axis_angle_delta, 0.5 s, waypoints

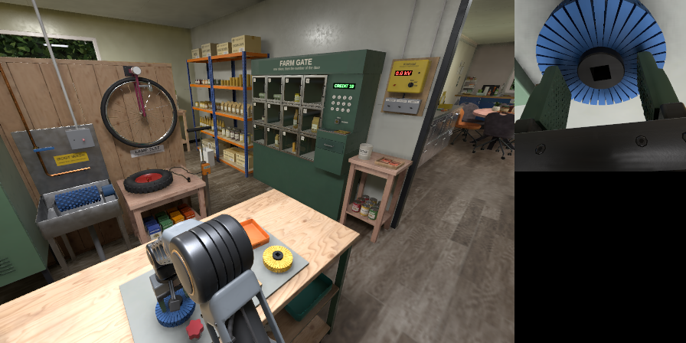R 518 32 70, -1 0 -100, -1 100 0, 62. Base. Camera 12 109 691, 71 -57 -40, -62 -78 0

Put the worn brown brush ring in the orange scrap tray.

position: -0.2 -4.4 12.7; rotation: -0.04 -0.76 -0.65 12.6; gripper: 6.2
base: 0.0 0.0 0.0
